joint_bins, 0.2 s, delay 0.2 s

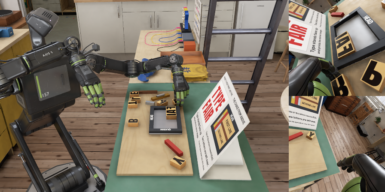R joints 119 14 -83 103 83 -97 88, 424 30 264, 0 0 -100, 100 0 0, 96, tips 15 -12 123, 21 106 124, 4 106 125, -13 107 122, -28 104 102. L joints -2 64 30 84 86 -86 -45, 391 553 35, 0 0 -100, -87 50 0, 52, tips 15 -13 124, 24 -80 125, 6 -81 125, -10 -40 66, -21 -39 60. Torso joints 286. Base. Camera 1362 -490 828, -68 56 -47, 65 76 -3

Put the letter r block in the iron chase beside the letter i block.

128 128 128 128 128 128 128 255 128 128 128 128 128 128 128 128 128 128 128 128 128 128 128 128 128 128 128 128 128 128 83 129 120 127 127 131 128 128 131 127 128 128 126 128 128 127 128 128 128 128
